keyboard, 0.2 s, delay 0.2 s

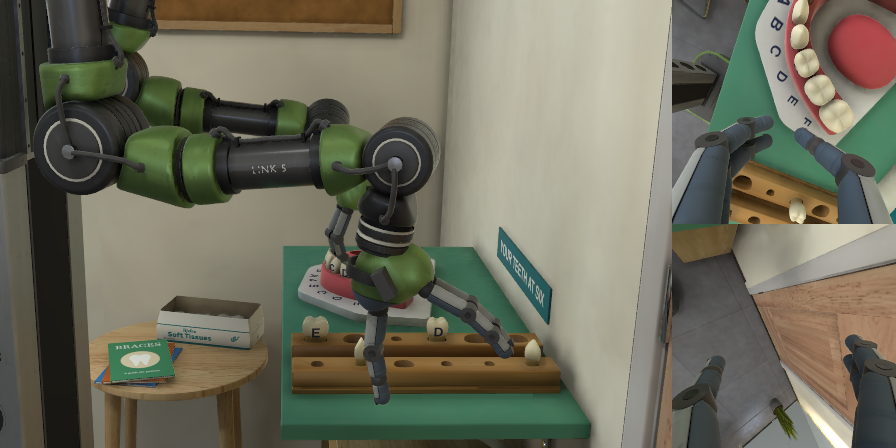R 121 412 923, 49 87 -11, 85 -50 -18, 126, tips 0 -75 146, 12 74 147, -12 74 147. L 48 467 1495, -4 100 6, 92 1 39, 23, tips 0 20 145, 12 -20 146, -12 -19 147. Base. Camera 581, 1 27 96, 100 -2 0

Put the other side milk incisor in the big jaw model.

L> a1 s57 k1 e7
